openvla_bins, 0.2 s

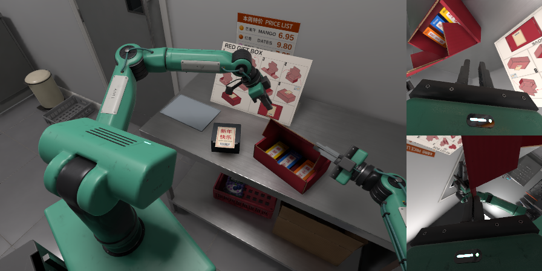R 362 37 778, -66 -53 54, -52 84 18, 2. L 250 -119 944, 59 60 55, 12 -73 67, 19. Base. Camera 828, -5 -69 -73

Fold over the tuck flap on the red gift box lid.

128 128 128 128 128 128 0 160 131 122 127 145 171 45 128 128 128
